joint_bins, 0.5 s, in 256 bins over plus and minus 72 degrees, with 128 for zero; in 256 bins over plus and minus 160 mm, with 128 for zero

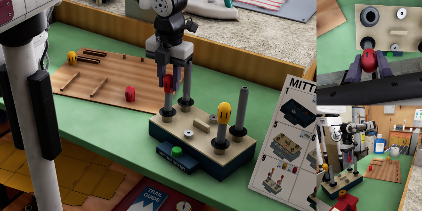R joints -29 105 79 128 72 88 -97, 526 -230 176, 1 -3 -100, -7 -100 3, 30. Torso joints 612. Base. Camera -363 -627 768, 75 36 -56, 45 -90 2

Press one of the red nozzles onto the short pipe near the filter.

127 130 123 127 124 130 128 0 128 128 128 128
